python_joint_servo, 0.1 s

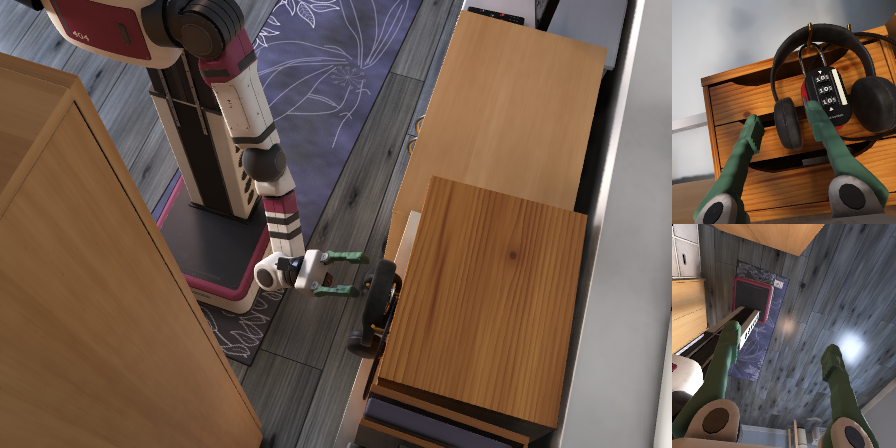R joints 13 134 119 -45 82 -155, 271 -287 432, 0 0 -100, 0 -100 0, 100. L joints 14 25 22 -96 -97 -37, 327 575 168, -3 83 56, 100 3 0, 54. Torso joints 931. Camera 791 679 1374, -41 -13 -90, -32 95 1
right.servo_j([0.228, 2.331, 2.080, -0.789, 1.429, -2.711])
right.gripper.move(0.100)
left.servo_j([0.246, 0.437, 0.389, -1.669, -1.696, -0.649])
left.gripper.move(0.054)
torso.move(0.931)

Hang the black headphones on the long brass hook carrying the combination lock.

right.servo_j([0.225, 2.333, 2.079, -0.788, 1.426, -2.713])
left.servo_j([0.191, 0.378, 0.542, -1.711, -1.742, -0.756])
